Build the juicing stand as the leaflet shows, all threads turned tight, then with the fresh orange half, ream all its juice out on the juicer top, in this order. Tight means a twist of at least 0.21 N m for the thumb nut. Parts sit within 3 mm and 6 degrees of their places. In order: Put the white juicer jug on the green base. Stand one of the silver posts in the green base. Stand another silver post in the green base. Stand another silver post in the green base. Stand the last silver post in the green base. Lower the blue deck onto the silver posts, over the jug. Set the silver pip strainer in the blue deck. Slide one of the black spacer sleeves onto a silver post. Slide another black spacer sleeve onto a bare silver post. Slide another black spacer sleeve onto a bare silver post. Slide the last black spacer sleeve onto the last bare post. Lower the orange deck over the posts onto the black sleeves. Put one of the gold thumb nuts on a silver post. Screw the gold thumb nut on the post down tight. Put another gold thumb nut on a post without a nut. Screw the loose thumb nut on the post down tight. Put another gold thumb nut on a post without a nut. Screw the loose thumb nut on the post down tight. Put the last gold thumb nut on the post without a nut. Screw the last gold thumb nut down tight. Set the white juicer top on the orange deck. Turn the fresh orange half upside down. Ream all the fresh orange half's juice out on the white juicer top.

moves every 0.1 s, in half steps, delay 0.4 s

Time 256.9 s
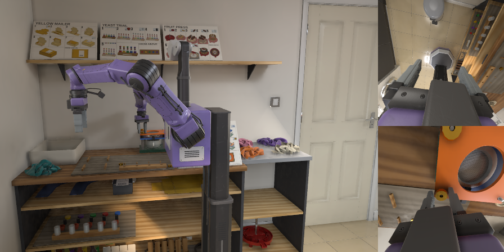C510 R411607766500600500583500556037e427525688 L386558541500600500482500598094e458503498

R500500500500410500500
R502500501500462500483
R500500500500534500500e488506493
R501500498500590500500
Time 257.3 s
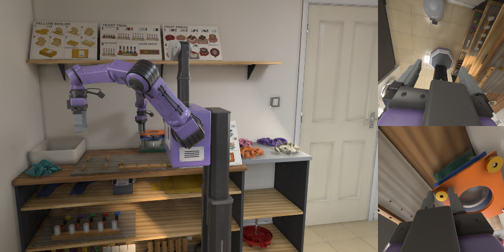C510 R411607766500600500524500597037e430523690 L386558541500600500482500598094e458503498

R501500498501622498500
R501500498500634500500
R501500498500636500500e480516490
R501500498500636500500
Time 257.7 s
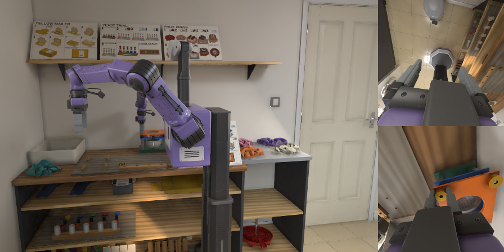C510 R411607766500600500493500600027e431522690 L386558541500600500482500598094e458503498

R501500498501634498500
R501500498501636498500
R501500498500636500500e485514494
R501500498500636500500
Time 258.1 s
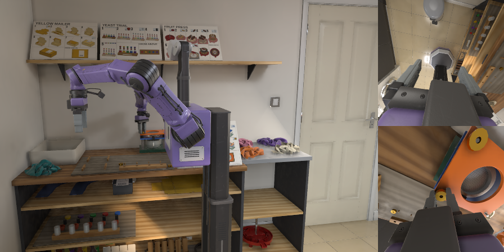C510 R411607766500600500565500576026e428524689 L386558541500600500482500598094e458503498

R501500498500636500500
R501500498500636500500
R501500498500636500500e489512495
R501500498500636500500
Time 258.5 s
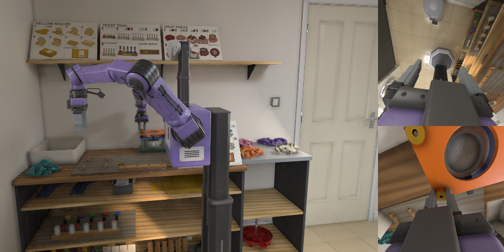C510 R411607766500600500600500493026e426526687 L386558541500600500482500598094e458503498

R501500498498636499500
R498500499498636499500e491514496
R498500499498636499500
R500500500500636500500
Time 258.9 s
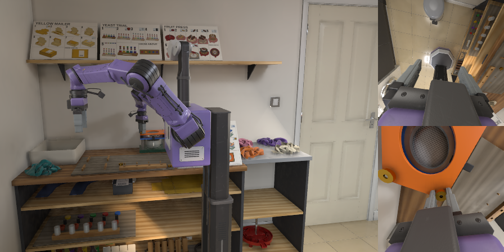C510 R411607766499600500562500421026e424528687 L386558541500600500482500598094e458503498

R501500498500636500500
R501500498500628500500e493508497
R501500498500588500500
R501500498500544500500
